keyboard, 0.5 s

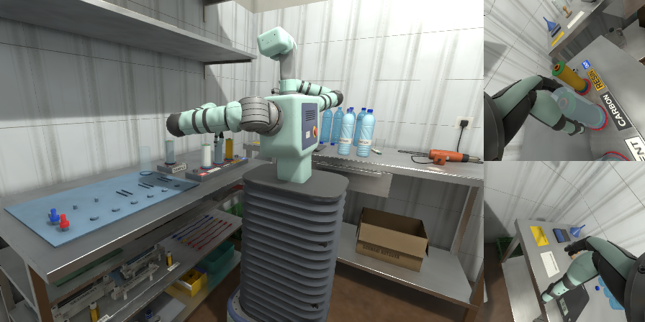R 246 79 1521, 0 100 1, 2 -1 100, 81, tips 13 -10 103, 18 89 104, 3 90 105. L -121 243 1253, 0 100 -1, -28 -1 -96, 66, tips 13 0 105, 20 -79 105, 5 -79 105. Base. Camera 393, 1 26 97, 100 -3 0

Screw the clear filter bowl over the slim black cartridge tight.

L> f1 q56
